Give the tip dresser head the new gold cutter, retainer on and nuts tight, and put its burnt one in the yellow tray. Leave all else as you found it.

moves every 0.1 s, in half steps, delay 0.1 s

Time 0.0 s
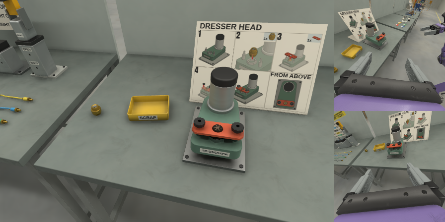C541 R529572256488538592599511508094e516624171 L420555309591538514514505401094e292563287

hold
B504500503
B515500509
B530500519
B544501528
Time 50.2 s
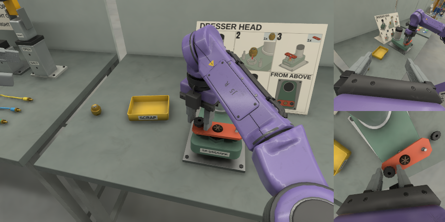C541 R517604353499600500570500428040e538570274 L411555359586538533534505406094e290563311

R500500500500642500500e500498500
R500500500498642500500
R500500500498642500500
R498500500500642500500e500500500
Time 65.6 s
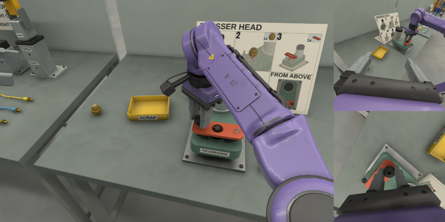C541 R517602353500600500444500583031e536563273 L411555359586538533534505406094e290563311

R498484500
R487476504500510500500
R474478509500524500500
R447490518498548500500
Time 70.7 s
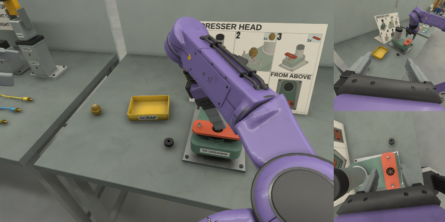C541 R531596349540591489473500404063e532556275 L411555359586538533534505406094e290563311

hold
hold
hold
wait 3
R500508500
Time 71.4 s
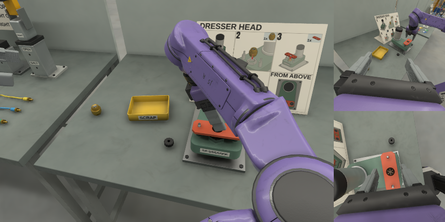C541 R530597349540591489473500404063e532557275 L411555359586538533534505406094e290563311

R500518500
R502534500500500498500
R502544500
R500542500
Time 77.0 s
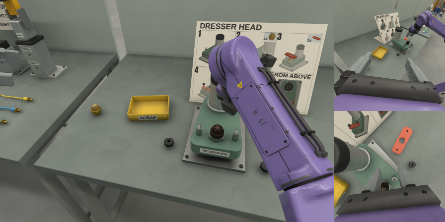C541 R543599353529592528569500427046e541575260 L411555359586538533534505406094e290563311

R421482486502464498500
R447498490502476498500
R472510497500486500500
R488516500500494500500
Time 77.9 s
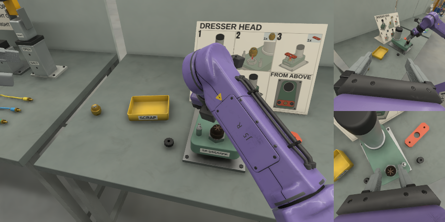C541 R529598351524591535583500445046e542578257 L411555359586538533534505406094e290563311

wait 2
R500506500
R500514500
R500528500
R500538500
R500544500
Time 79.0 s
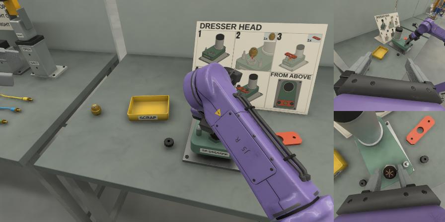C541 R529609351524591535583500445046e543582255 L411555359586538533534505406094e290563311

R500504500
hold
R500500500500500500483
hold
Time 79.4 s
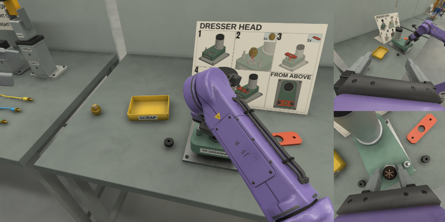C541 R529610351524591535583500445046e543583255 L411555359586538533534505406094e290563311

R500500500
hold
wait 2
R500492500
R500480500
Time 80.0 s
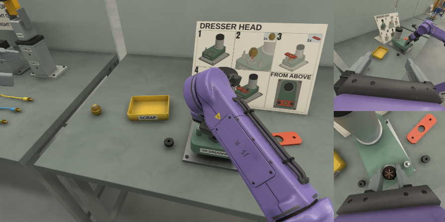C541 R529610351524591535583500445037e543583255 L411555359586538533534505406094e290563311

R500460500
R498444500
R493434505
R485428513500496500500
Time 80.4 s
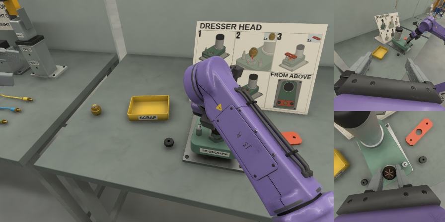C541 R529603351524591535583500445037e542580256 L411555359586538533534505406094e290563311

R469426531500490502500
R454428546500486502500
R439442561498482500500
R429458572500480500500
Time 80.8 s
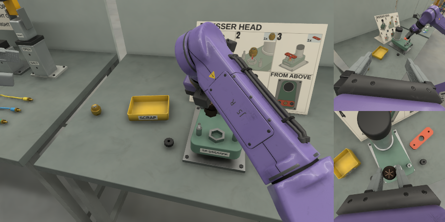C541 R522589358520591536587500451037e539568265 L411555359586538533534505406094e290563311

R421482578500478500500
R419500582502478500500
R419522582500478500500
R421538580502478500500
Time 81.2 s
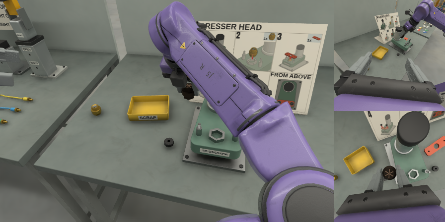C541 R509587371516591537592499462037e534561275 L411555359586538533534505406094e290563311

R421552578502478502500
R424560577502478500500
R424562577502478500500
R424564577502478500500
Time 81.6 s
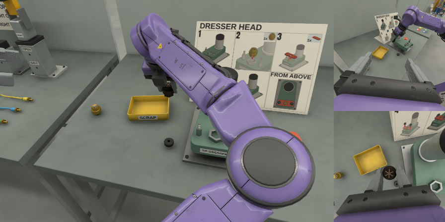C541 R493598387510592539597499476037e526560292 L411555359586539533534505406094e290563311

R424562577504478501500e454506566
R426562573504480501500e451506564
R439560563504482501500e457512555
R451556550504486501500
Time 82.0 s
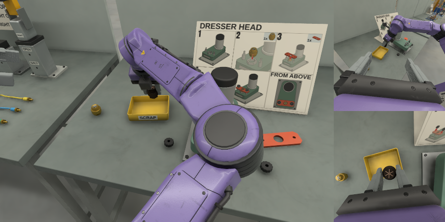C541 R480609401505591541599500489037e517562304 L411555359586538533534505406094e290563311

R471544531502490500500
R487530516
R497516504
hold
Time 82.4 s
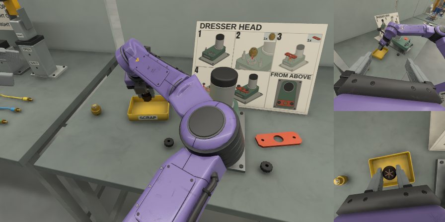C541 R476615405503591542600500493037e515565308 L411555359586538533534505406094e290563311

hold
hold
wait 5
R500506498
R500518498
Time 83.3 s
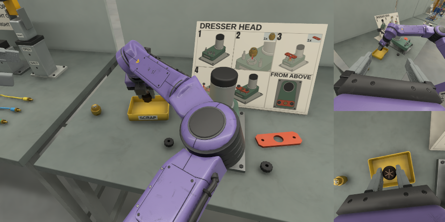C541 R476616405503591542600500493037e515565308 L411555359586538533534505406094e290563311

R500536498e502506500
R500546500e500502500
R500550500502498500500e502506502
R500544500e504510503
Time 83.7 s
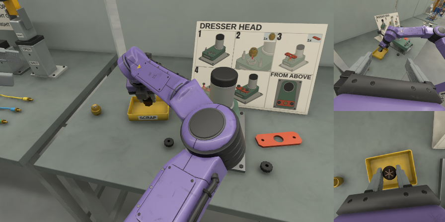C541 R476622405503591542600500493037e515566309 L411555359586538533534505406094e290563311

R500532498e501508504
R500518500
hold
hold
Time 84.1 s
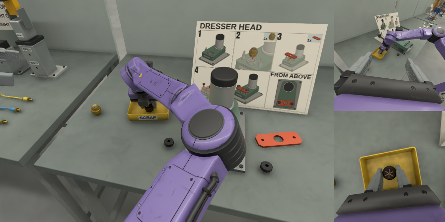C541 R476628405502591542600500494037e516568309 L411555359586538533534505406094e290563311

R500500498
hold
hold
R500500500500500498519
hold
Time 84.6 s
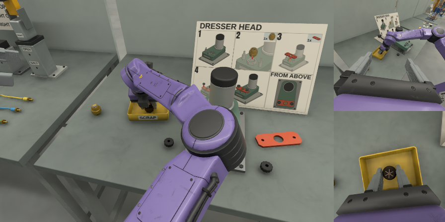C541 R476629405502590543600500494056e516568309 L411555359586538533534505406094e290563311

hold
hold
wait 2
R500492500
R500482500
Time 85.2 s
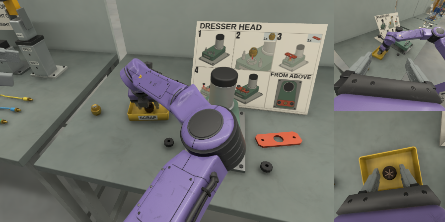C541 R476629405503590543600499494056e515568309 L411555359586538533534505406094e290563311

R500466500
R498454498
R494450489498488502500
R489454475498474502500
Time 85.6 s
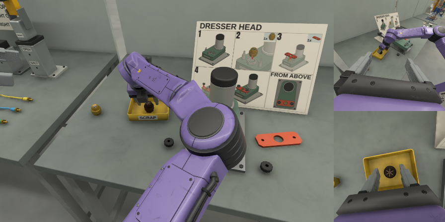C541 R476621404502590543600500496056e515565308 L411555359586538533534505406094e290563311

R482468458498454500500
R476482446500442500500
R477492451500446500500e531498465
R483496464500458502500e518490473
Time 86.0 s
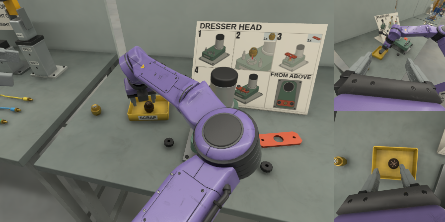C541 R472617396489591541596500527056e521565302 L411555359586538533534505406094e290563311

R489498482
R495500493500490500500
R498500498500498500500
hold
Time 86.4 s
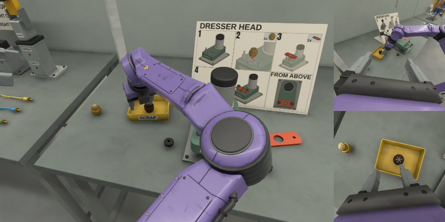C541 R471616394485591540593500536056e522563300 L411555359586538533534505406094e290563311

hold
B500500501
B500500510
B500500526
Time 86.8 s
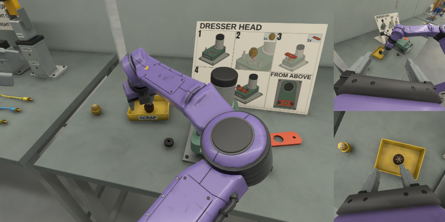C541 R471617394485591540593500536056e522563300 L411555359586538533534505406094e290563311

R498500502 B500500545
R493500503 L494500501 B500500558
B500500566
L496500499 B500500567
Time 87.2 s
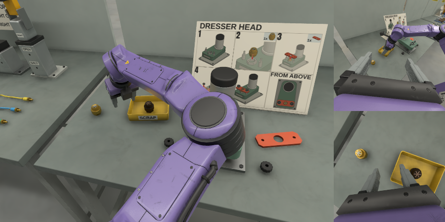C541 R447617402479591536586500551056e512563318 L393555359580538546548505413094e282563292

B500500562
B500500550
B500500533
B500500515
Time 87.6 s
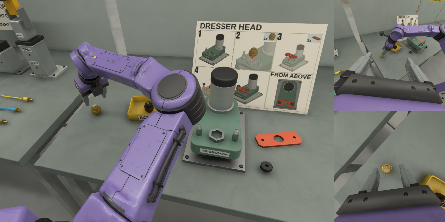C541 R425617406474591533578500562056e503563331 L378555355573538557560505420094e278563275

R506500499 L506500501
hold
hold
hold
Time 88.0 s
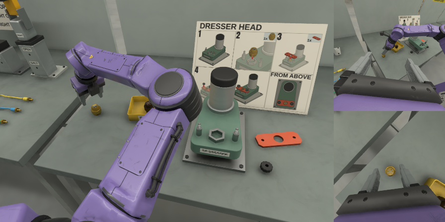C541 R423617406473591533577500563056e501563333 L377555355572539558561505421094e277563272

hold
hold
hold
R500506500
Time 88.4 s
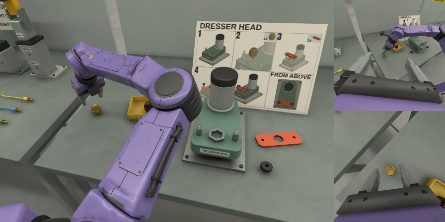C541 R423617406473591533577500563056e501563333 L377555355572538558561505421094e277563272

R500514500
R498530500
R500542498
R500550498
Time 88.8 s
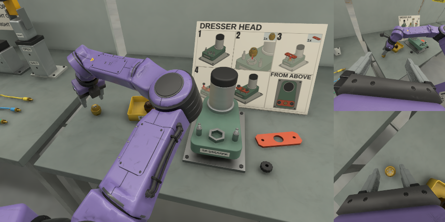C541 R423620406473591533577500563056e501564333 L377555355572538558561505421094e277563272

R500550498
R498540500
R498528500e498500502
hold
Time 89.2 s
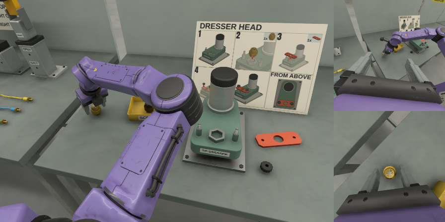C541 R423629406473591533577500563056e501568335 L377555355572538558561505421094e277563272

hold
R500500498
hold
R500500500500500500473
R500500500
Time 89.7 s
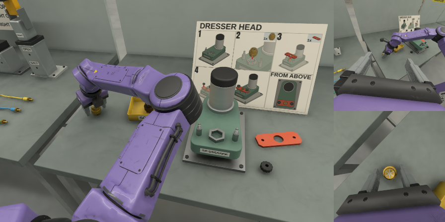C541 R423630406473591533577500563056e501567335 L377555355572538558561505421094e277563272

hold
hold
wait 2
R500492500
R502482500
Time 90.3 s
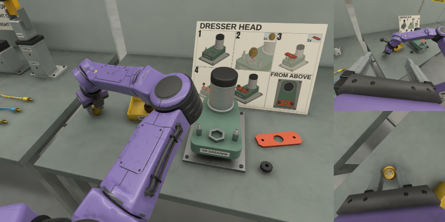C541 R423630406473591533577500563037e501567335 L377555355572538558561505421094e277563272

R504462501500502500500
R508444500500506500500
R517424497500514500500
R525416497500520500500
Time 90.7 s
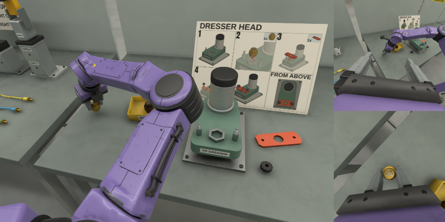C541 R424623406474591533579500562037e502565334 L377555355572538558561505421094e277563272

R531412496500522500500
R533418496500524500500
R527434497500520500500
R518454500500514500500
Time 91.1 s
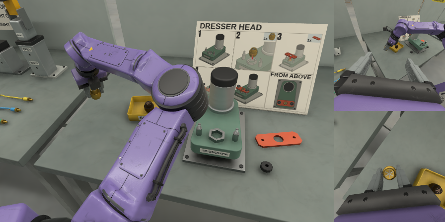C541 R430608405479591537587500550037e503560330 L377555355572538558561505421094e277563272

R508476500
hold
R500496500
hold
hold
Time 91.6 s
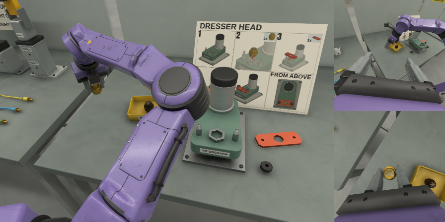C541 R431603406480591537589500546037e504557328 L377555355572538558561505421094e277563272

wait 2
B500500496
B500500483
B500500465
R504498499 L504500501 B500500448
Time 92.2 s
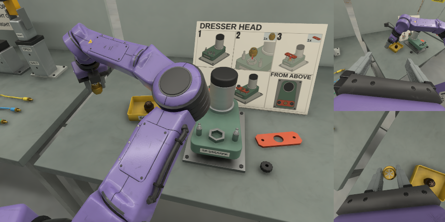C541 R435603405482591538590500544037e507557324 L379555356573538556559505419094e278563278

R506500499 B500500437
L506500499 B500500433
R502498498500502500500 B500500436
B500500446
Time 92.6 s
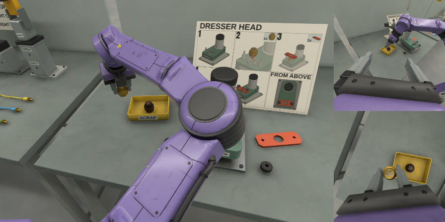C541 R463604397488591540596501527037e519557304 L400555359582539542544505410094e286563301

L496498499 B500500460
R496498499 B500500479
hold
R494498501500498498500 L494500499
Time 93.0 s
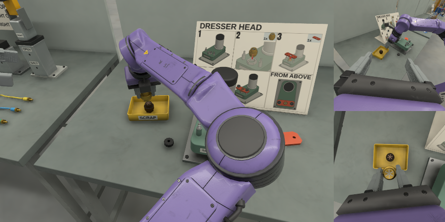C541 R478603391493591542599501516037e523557295 L411555359586539534535505406094e290563310

hold
hold
hold
hold
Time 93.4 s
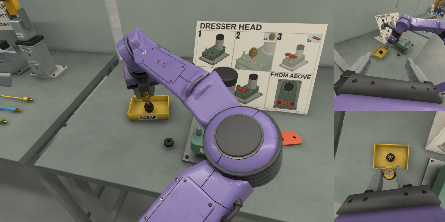C541 R477603391493591542598500517037e522557296 L410555359586538534535505406094e290563310

hold
R500496498
R512492490500506500500
R527484479498512500500
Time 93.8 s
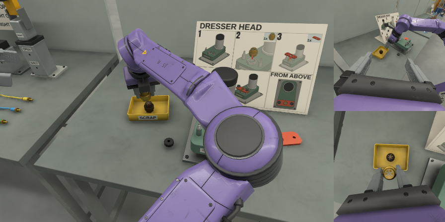C541 R477603391493591542598500517037e523557295 L410555359586538534535505406094e290563310

R553470459496524501500
R572456443496532501500
R589448432496540499500
R594446427496542499500
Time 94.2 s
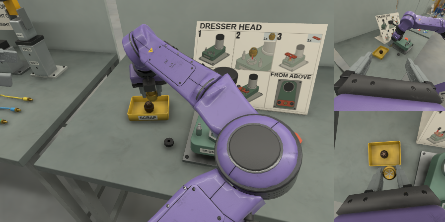C541 R487598383499591541600501502037e528556286 L410555359586538534535505406094e290563310

R597452423496546499500
R599458424498546500500
R599474422498544498500
R601488422500544498500e535542436
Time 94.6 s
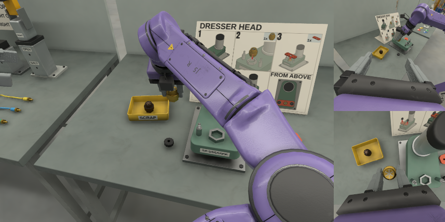C541 R502590372508592539598501478037e532557276 L410555359586538534535505406094e290563310

R601508422500544498500e538564440
R598524426502544498500e536576444
R584542437500538498500e530580451
R565552450502530498500
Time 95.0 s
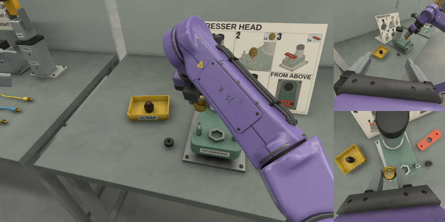C541 R520591358519591536588501453037e539567264 L410555359586538534535505406094e290563310

R539558469500520498500
R518558483
R505548495
R500534498
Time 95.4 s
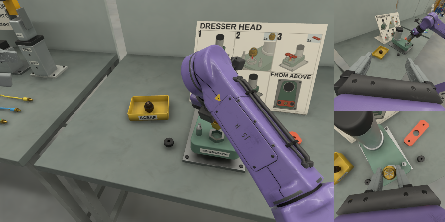C541 R529602351525591534580500440037e542580257 L410555359586538534535505406094e290563310

hold
hold
hold
hold
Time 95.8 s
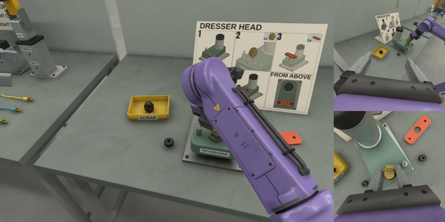C541 R530605351525591534580500440037e542581257 L410555359586538534535505406094e290563310

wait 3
R500500500
R500504500
R500506500500502498500
R498508500
R498510500
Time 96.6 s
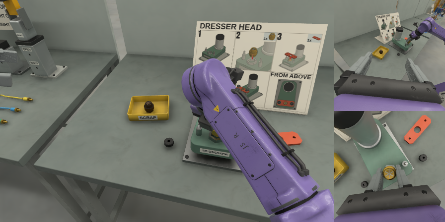C541 R530606351526591534580500440037e542581257 L410555359586538534535505406094e290563310

R498510498
R500510498
R500510500
R500510500
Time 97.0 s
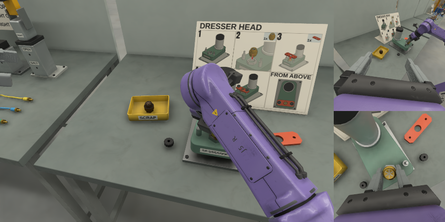C541 R530608351526591534580500440037e543582256 L410555359586538534535505406094e290563310

R500510500
hold
hold
R500502500
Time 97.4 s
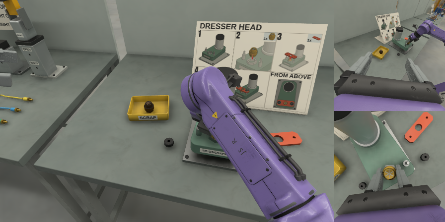C541 R530610351526590534580500440037e543582256 L410555359586538534535505406094e290563310

hold
hold
R500502500500500500515
R500502500500500500509
R500502500
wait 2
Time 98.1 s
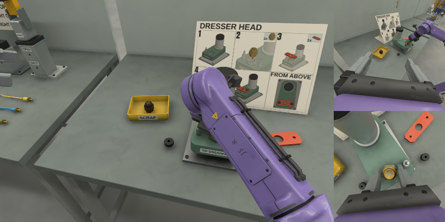C541 R530610351526590534580500440046e543583256 L410555359586538534535505406094e290563310

hold
R500492500
R500480500
R500462500
R502448500
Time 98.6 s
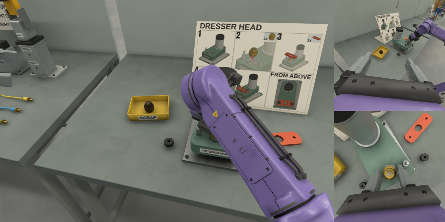C541 R530608351526590534580500440046e543582256 L410555359586538534535505406094e290563310

R512440502500506502500
R526438505498512502517
R557444509497524504500
R585456515497536504500
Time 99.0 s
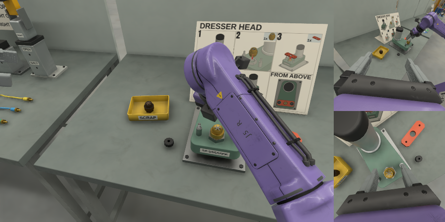C541 R534596351527591531575500434063e542576259 L410555359586538534535505406094e290563310

R605484517497546504500
R613510518497550504500
R613540518498552502500
R609560517498552500500
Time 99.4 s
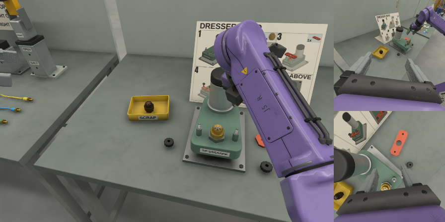C541 R551595354531592522556501417063e541572263 L410555359586538534535505406094e290563310

R605574517499552496500
R601580516501552494500
R597582515501550494500
R591580516504546493500
